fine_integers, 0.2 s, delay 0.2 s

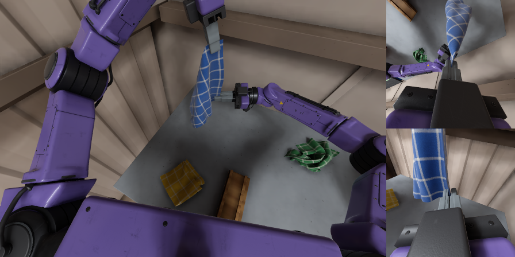R 568 -24 191, -4 99 -15, 95 8 31, 5. L 521 15 415, 11 -29 -95, 91 41 -2, 2. Base. Head 9 56. Camera 120 11 600, 55 8 -83, 15 -99 0
56760,-2435,19123,-10978,-15792,-13194,513,52068,1455,41454,15587,24215,-2732,205,0,0,0,1514,9783

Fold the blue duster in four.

56687,-2460,19092,-10968,-15797,-13195,0,52068,1453,41457,15594,24212,-2731,300,-1,0,-1,1512,9763
